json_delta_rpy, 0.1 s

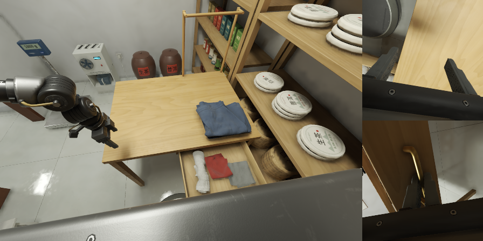R 127 -262 714, 84 -1 -55, -55 -1 -84, 8. L 456 249 960, 3 -14 -99, 99 17 0, 81. Base. Head -9 54. Camera 120 -11 1503, 58 -9 -81, -15 -99 0

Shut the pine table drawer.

{"right": {"position": {"x": 6.9, "y": 0.3, "z": 0.0}, "grip": 0.00}}
